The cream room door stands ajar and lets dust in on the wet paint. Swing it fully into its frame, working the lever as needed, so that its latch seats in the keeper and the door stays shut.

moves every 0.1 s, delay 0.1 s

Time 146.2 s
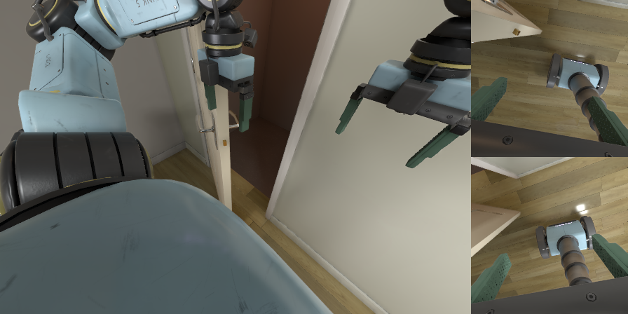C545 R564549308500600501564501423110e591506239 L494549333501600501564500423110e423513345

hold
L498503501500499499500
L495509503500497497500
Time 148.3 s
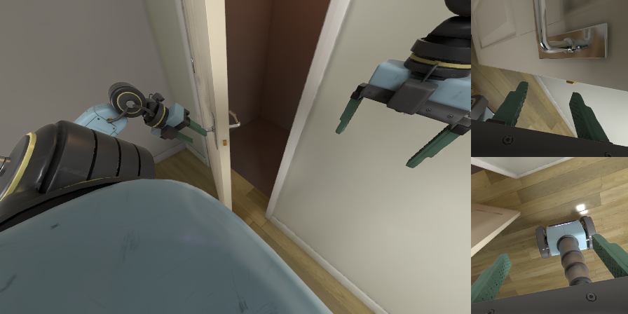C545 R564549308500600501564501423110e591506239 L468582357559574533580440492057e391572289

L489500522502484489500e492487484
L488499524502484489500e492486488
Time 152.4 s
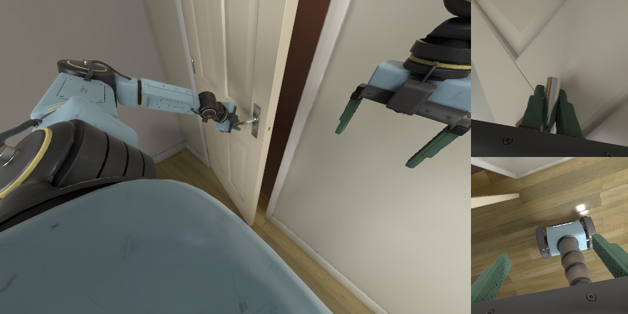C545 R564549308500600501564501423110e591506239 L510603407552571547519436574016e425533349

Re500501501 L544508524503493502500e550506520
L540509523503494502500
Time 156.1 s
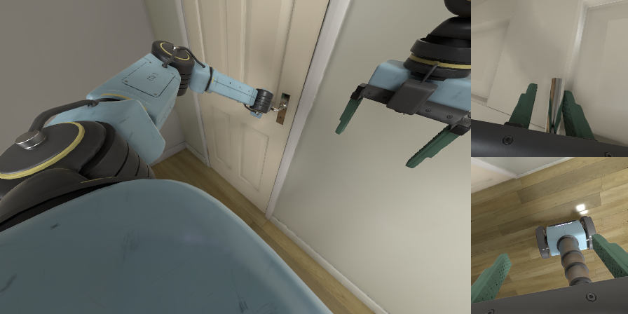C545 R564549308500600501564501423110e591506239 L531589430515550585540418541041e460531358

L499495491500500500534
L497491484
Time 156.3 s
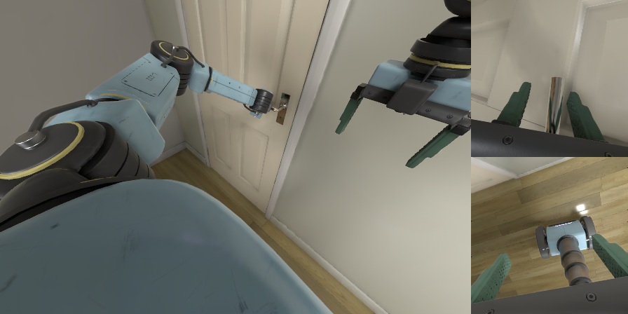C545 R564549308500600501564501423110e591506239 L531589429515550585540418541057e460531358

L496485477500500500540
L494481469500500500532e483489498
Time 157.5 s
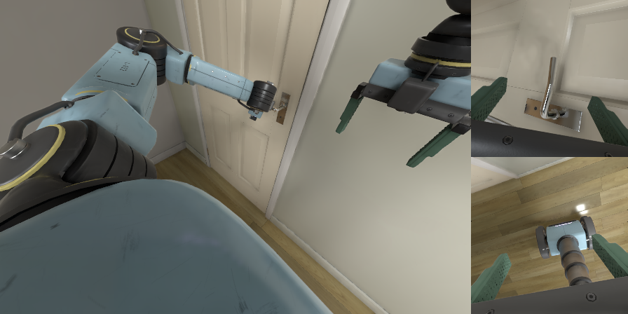C545 R564548308500600501564501423110e591506239 L526574406515550585540418541110e447524356

hold
hold
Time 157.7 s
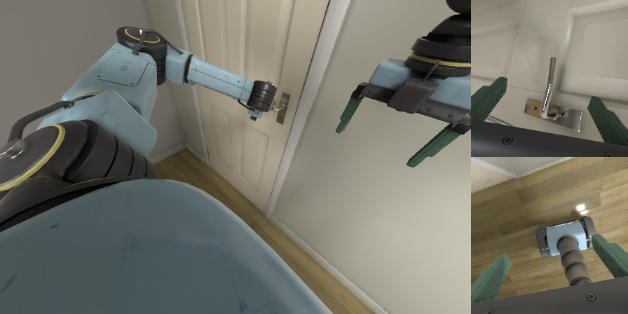C545 R564548308500600501564501423110e591506239 L526574406515550585540418541110e447524356

hold
hold
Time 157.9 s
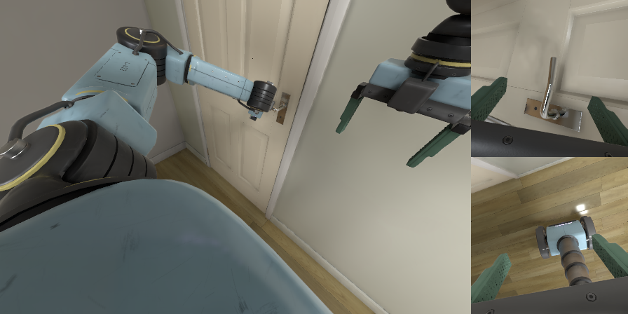C545 R564548308500600501564501423110e591506239 L526574406515550585540418541110e447524356

done
